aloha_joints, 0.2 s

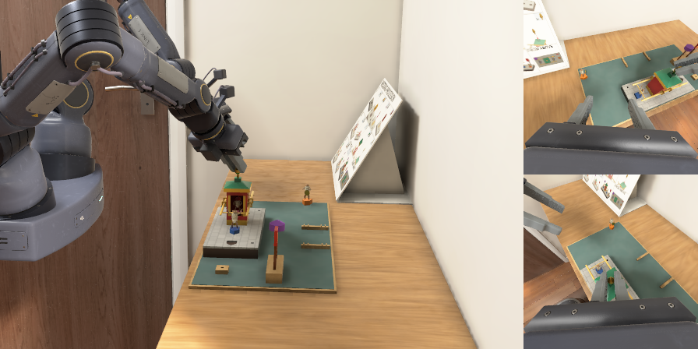R joints 20 47 50 113 101 -23 18, 489 23 160, 37 57 -73, 87 -49 6, 12. L joints 42 16 33 130 140 3 -6, 463 215 165, 64 -30 -71, -43 -90 0, 64. Torso joints 522. Base. Camera 627 -1510 550, -5 96 -26, 100 6 1
[0.735, 0.284, 0.576, 2.271, 2.452, 0.056, -0.101, 0.58, 0.357, 0.820, 0.880, 1.964, 1.760, -0.394, 0.308, 0.11, 0.522, 0.000, 0.000, 0.000]

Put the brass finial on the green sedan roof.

[0.735, 0.284, 0.576, 2.271, 2.452, 0.056, -0.101, 0.58, 0.352, 0.821, 0.870, 1.967, 1.745, -0.386, 0.322, 0.08, 0.522, 0.000, 0.000, 0.000]
